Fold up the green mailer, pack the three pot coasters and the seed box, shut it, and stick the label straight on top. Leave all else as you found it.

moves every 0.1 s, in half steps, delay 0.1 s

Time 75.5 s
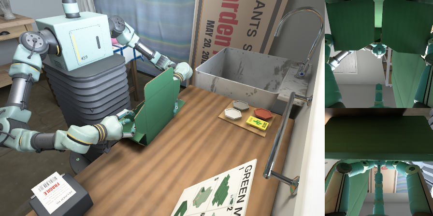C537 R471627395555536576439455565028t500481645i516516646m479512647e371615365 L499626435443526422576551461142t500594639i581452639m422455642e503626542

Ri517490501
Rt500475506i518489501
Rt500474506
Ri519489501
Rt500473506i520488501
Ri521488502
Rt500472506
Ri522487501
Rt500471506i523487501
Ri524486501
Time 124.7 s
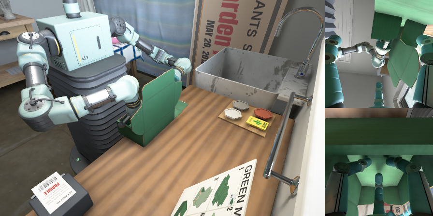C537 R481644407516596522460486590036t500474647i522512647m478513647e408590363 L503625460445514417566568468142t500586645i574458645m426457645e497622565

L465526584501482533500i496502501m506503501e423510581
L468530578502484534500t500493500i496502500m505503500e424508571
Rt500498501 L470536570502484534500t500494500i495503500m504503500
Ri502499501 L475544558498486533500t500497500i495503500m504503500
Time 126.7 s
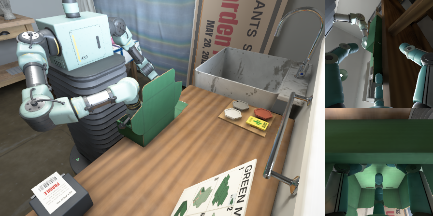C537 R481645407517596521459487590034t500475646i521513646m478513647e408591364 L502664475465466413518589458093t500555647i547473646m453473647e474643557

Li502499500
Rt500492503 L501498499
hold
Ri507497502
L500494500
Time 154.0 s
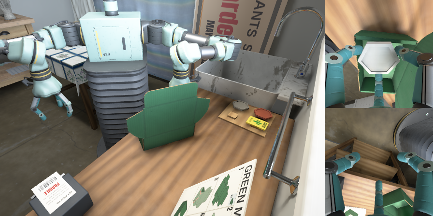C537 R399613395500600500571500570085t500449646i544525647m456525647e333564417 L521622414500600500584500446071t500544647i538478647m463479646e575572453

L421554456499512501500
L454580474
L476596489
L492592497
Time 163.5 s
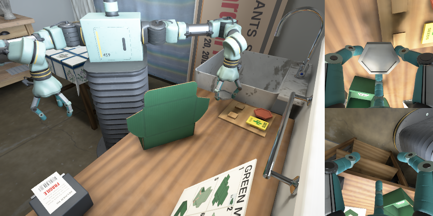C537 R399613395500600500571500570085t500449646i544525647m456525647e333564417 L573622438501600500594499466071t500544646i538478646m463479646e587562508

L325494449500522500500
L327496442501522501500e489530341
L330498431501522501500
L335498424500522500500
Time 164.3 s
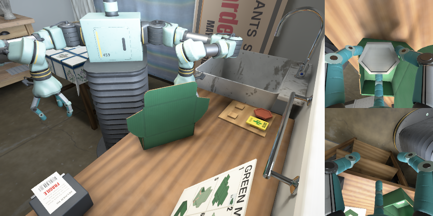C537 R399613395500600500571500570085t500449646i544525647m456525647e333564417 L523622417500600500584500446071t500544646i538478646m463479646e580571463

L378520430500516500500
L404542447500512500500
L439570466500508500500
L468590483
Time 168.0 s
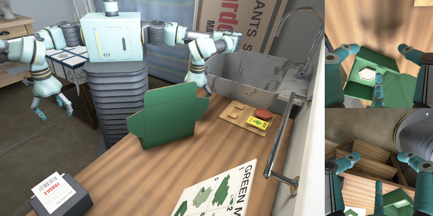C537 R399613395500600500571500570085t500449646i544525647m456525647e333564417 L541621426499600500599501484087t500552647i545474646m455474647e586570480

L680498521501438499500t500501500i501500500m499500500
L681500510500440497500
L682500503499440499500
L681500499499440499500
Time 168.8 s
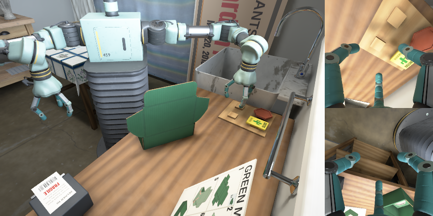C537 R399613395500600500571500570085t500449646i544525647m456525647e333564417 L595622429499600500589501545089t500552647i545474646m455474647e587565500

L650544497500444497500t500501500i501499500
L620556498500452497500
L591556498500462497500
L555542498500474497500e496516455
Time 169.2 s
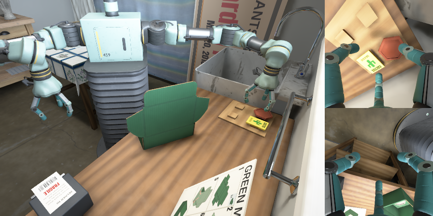C537 R399613395500600500571500570085t500449646i544525647m456525647e333564417 L617626429499600500574501567089t500553647i546474646m454474647e587568492

L527524500
hold
hold
hold
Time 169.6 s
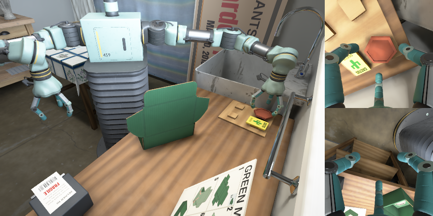C537 R399613395500600500571500570085t500449646i544525647m456525647e333564417 L626633428500600500564500577090t500553647i546474646m454474647e587570487

L499496501500500500500
hold
hold
hold
L500514503
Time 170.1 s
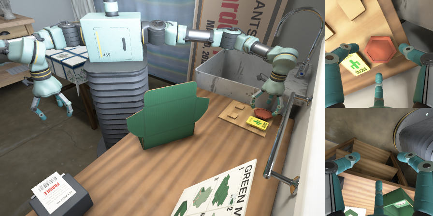C537 R399613395500600500571500570085t500449646i544525647m456525647e333564417 L626633428500600500564500577090t500553647i546474646m454474647e587570487

L500530503t500499500i498501500m502501500
L503542503i499500500m501500500
L501542501
L500538503t500496500i495503500m505503500
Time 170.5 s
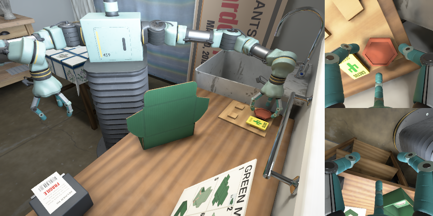C537 R399613395500600500571500570085t500449646i544525647m456525647e333564417 L627637428500600500564500577088t500553647i545474646m455474647e587571486

L499532501t500499500i499501500m501500500
L497522503t500499500
Lm498499500
hold
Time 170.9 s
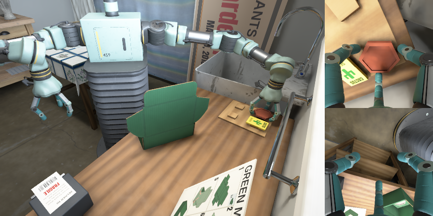C537 R399613395500600500571500570085t500449646i544525647m456525647e333564417 L627643428500600500564500577084t500551647i543475646m457475647e586573485

Lt500496500i496502500m504502500
Lt500488500i490506500m510506500
Lt500488500i490506500m510506500
Lt500498500i497502500m503502500
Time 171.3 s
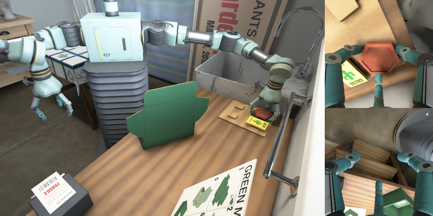C537 R399613395500600500571500570085t500449646i544525647m456525647e333564417 L627643428500600500564500577077t500546647i540477647m460477647e586573485

Lt500496498i492505498m507504498
Lt500490498i486509497m513508497
Lt500488497i485509496m514508496
Lt500489498
Li486508497
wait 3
L499494501
L499482501
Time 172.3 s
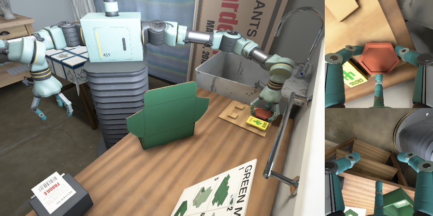C537 R399613395500600500571500570085t500449646i544525647m456525647e333564417 L627643428500600500564500577071t500544646i538478646m463478646e586573485

L499466501
L497450503
L497442503
L497452503
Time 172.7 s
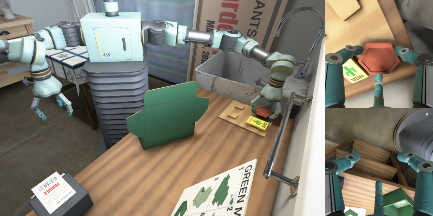C537 R399613395500600500571500570085t500449646i544525647m456525647e333564417 L627640428500600500564500577071t500544646i538478646m463478646e586572486

hold
hold
hold
hold
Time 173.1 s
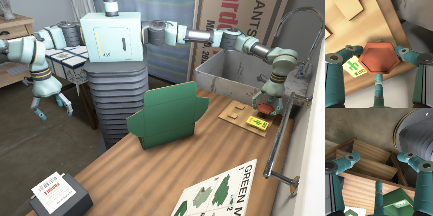C537 R399613395500600500571500570085t500449646i544525647m456525647e333564417 L627635428500600500564500577071t500544646i538478646m463478646e587570486

L484468501500502500500
L467444503500506500500
L438424503500510500500
L408424506500514500500
L372440506500516500500
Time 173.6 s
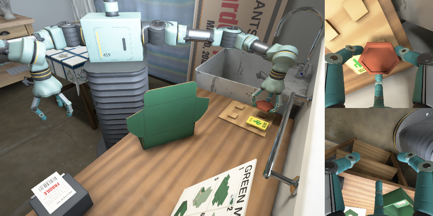C537 R399613395500600500571500570085t500449646i544525647m456525647e333564417 L624629428500600500566500575071t500544646i538478646m463478646e587569489

L345462509500518500500
L327480510500520500500
L317490511499520501500
L313492510500520503500
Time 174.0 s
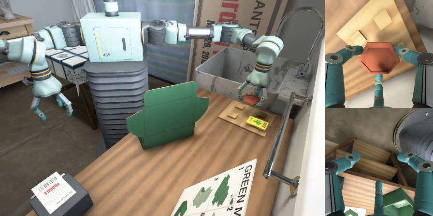C537 R399613395500600500571500570085t500449646i544525647m456525647e333564417 L604622429501600500572499569071t500544646i538478646m463478646e587565498

L310494509500518503500
L310494509501518501500
L310494507501518501500
L313496498501520501500
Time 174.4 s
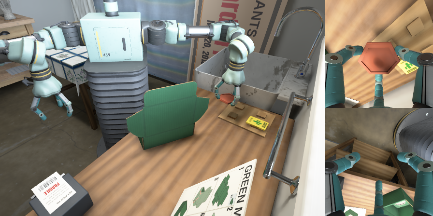C537 R399613395500600500571500570085t500449646i544525647m456525647e333564417 L580621430501600500578500563071t500544646i538478646m463479646e587565500

L315496486500520503500e494524396
L319498469500520503500
L322498452499520501500
L328498435500520500500
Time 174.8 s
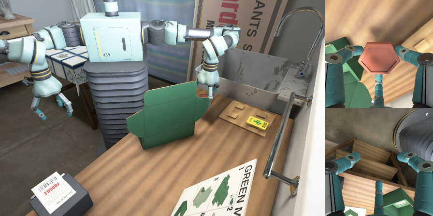C537 R399613395500600500571500570085t500449646i544525647m456525647e333564417 L552621429500600500584500555071t500544646i538478646m463479646e587568487

L333500423500520500500i487509496m513508497
L336500414500520500500
L344502413499518501500
L362512421499516501500
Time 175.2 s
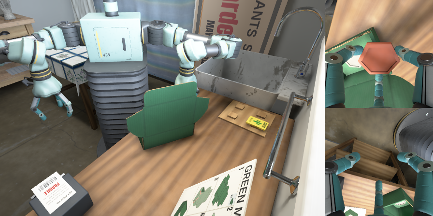C537 R399613395500600500571500570085t500449646i544525647m456525647e333564417 L527622419501600500589499546071t500544646i538479646m463479646e579573460

L385526435499514501500
L420554454
L450576473
L476586489
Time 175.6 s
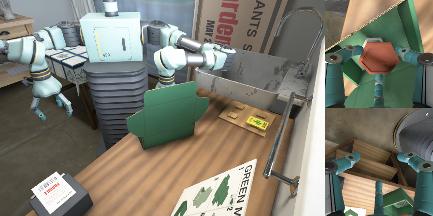C537 R399613395500600500571500570085t500449646i544525647m456525647e333564417 L507624407500600500592500539071t500544646i538479646m463479646e566577441

L492578497
L497564500
L499550501500500500500t500492498i490507498m510506498
L499532501t500497500i497502500m503502500
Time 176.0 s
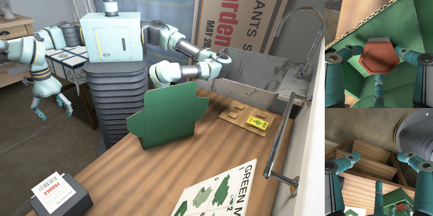C537 R399613395500600500571500570085t500449646i544525647m456525647e333564417 L503637405500600500593500537071t500544646i538479646m463479646e563585440

L500516503t500501500i501500500m499500500
Lt500502500i502499500m498499500
Lt500503500i502498500m497498500
Lt500504500i503498500m497498500
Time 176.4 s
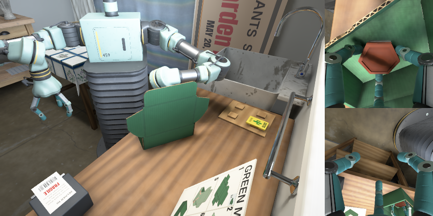C537 R399613395500600500571500570085t500449646i544525647m456525647e333564417 L503642405500600500593500537075t500546646i540478646m461478646e563587440

Lt500505500i504497500m495497500
hold
Li503498500m497498500
hold
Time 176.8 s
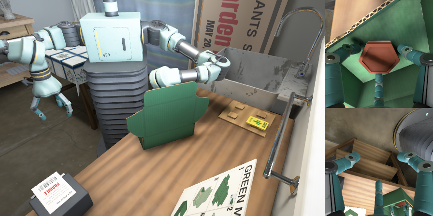C537 R399613395500600500571500570085t500449646i544525647m456525647e333564417 L503642405500600500593500537084t500551646i543475646m457475646e563587440

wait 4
L499494501
L499470501
L500440503
L503408503
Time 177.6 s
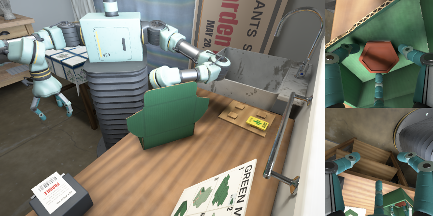C537 R399613395500600500571500570085t500449646i544525647m456525647e333564417 L503641405500600500593500537087t500552646i545475646m456475646e563587440

L511392509
L532402522
L558424539
L591454560500502500500
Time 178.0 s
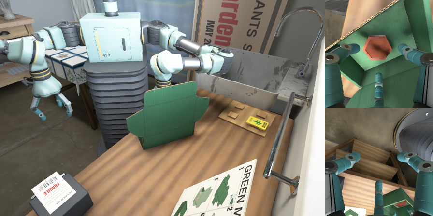C537 R399613395500600500571500570085t500449646i544525647m456525647e333564417 L505626406500600500593500537087t500552646i545475646m456475646e565579439

L619474575
L637486586
L649490591m499499500
L657492584
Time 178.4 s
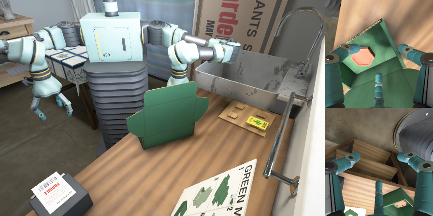C537 R399613395500600500571500570085t500449646i544525647m456525647e333564417 L522622416500600499593500536087t500552646i545475646m456474646e576574455

L661492572
L668496549501502499500
L672496527
L675498501
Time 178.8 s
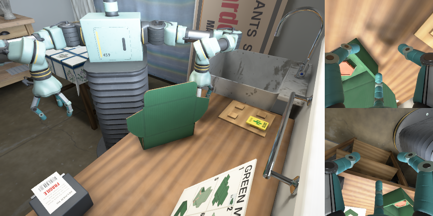C537 R399613395500600500571500570085t500449646i544525647m456525647e333564417 L546621426500600500593500536088t500552646i545475646m455474646e586569481

L676500481t500501500i501499500
L675500466
L674502459
L672506456499502499500
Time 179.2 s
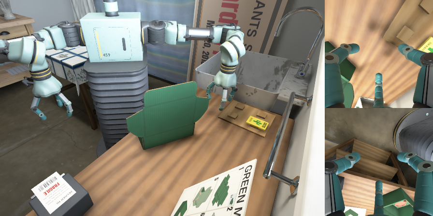C537 R399613395500600500571500570085t500449646i544525647m456525647e333564417 L569621424499600500593501536088t500552646i545474646m455474646e587567492

L667512454
L656530457e494510440
L640546460
L612556468
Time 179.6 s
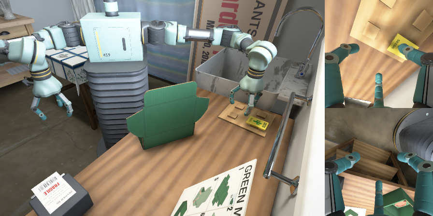C537 R399613395500600500571500570085t500449646i544525647m456525647e333564417 L597624417499600500594501535089t500553646i545474646m455474646e587568487

L583556475
L549542485
L523524492
hold
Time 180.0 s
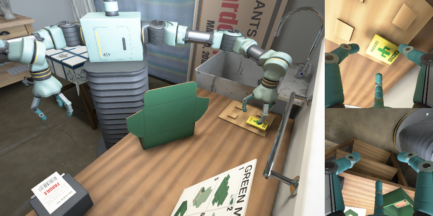C537 R399613395500600500571500570085t500449646i544525647m456525647e333564417 L610633413499600500594501535089t500553646i545474646m455474646e585570479

hold
hold
hold
L500514500
L501528501
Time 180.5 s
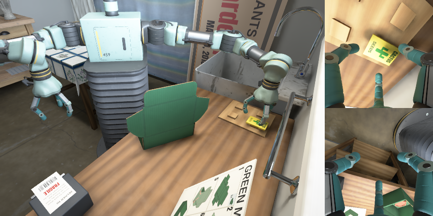C537 R399613395500600500571500570085t500449646i544525647m456525647e333564417 L611633412500600500594500535089t500553646i545474646m455474646e585571479

L500540503
L500542503t500499500i499501500m501501500
L497538503t500495500i494503500m506503500
L499534501t500499500i499500500m501500500
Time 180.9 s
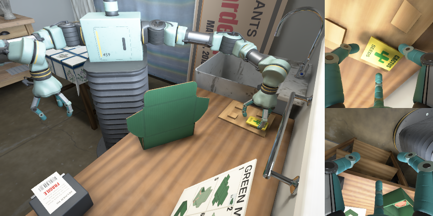C537 R399613395500600500571500570085t500449646i544525647m456525647e333564417 L611639412500600500594500535088t500552646i545474646m455474646e585573478

L499522501
Lt500501500i502499500m498499500
hold
L497498503t500496500i496503500m504503500
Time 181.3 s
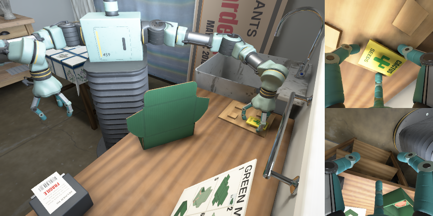C537 R399613395500600500571500570085t500449646i544525647m456525647e333564417 L612643412500600500594500535086t500551646i544474646m456474646e585574478

Lt500488500i489506500m510506500
Lt500488500m510506500
Lt500488500i490506500m510506500
Lt500499500i498502500m503502500
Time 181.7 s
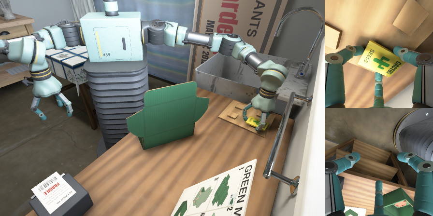C537 R399613395500600500571500570085t500449646i544525647m456525647e333564417 L611643412500600500594500535069t500542647i537479646m463478647e585574478

Lt500496499i494504499m507504499
Lt500495498i492505498m508505498
Lt500492498i490505498m510506498
hold
Lt500492499i495503499m508507498
Lm508508498
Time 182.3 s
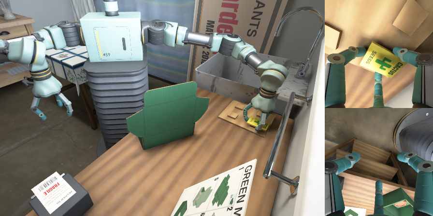C537 R399613395500600500571500570085t500449646i544525647m456525647e333564417 L611643413500600500594500535063t500541646i532481646m465478647e585574478

hold
L499494501
L499482501
L499468501m507509498
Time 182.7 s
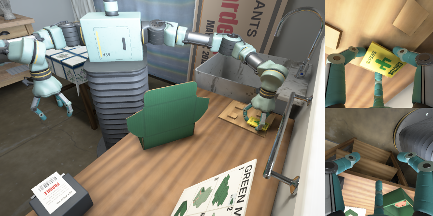C537 R399613395500600500571500570085t500449646i544525647m456525647e333564417 L611643413500600500594500535063t500541647i532481646m465479647e585574478

L499450501
L497442503
L497452503
hold
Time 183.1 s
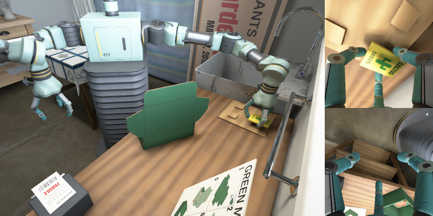C537 R399613395500600500571500570085t500449646i544525647m456525647e333564417 L611637412500600500594500535063t500541647i532481646m465479647e585573478

hold
hold
Li497502500m507509498
hold
L496492501
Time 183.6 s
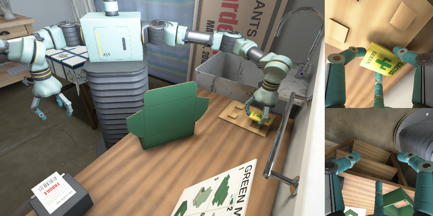C537 R399613395500600500571500570085t500449646i544525647m456525647e333564417 L611635412500600500594500535063t500541647i532481646m465479647e585572478

L486470505
L471444510
L446426518
L417422525
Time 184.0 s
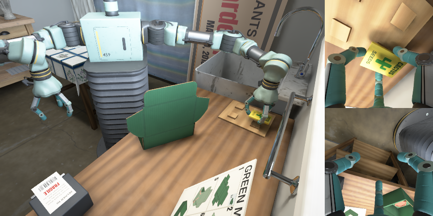C537 R399613395500600500571500570085t500449646i544525647m456525647e333564417 L610632413500600500594500535063t500541647i532481646m465480647e585571479

L383438535
L355460544500498500500i498503499
L337478550
L328488553
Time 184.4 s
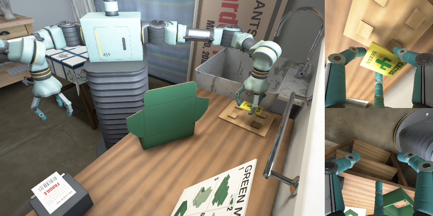C537 R399613395500600500571500570085t500449646i544525647m456525647e333564417 L596623417500600499594500535063t500541647i532481646m465480647e587567487

L322492552
L320494549
L319496542
L316496528
